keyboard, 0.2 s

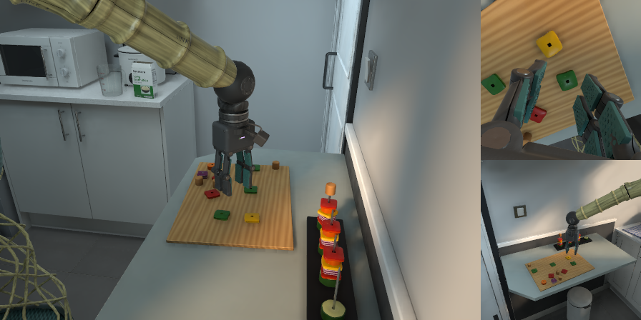R -13 418 765, 0 100 0, -77 0 -63, 46. Camera 525, 0 43 90, 100 -1 0

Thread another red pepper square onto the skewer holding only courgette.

> a22 f18 w39 e6
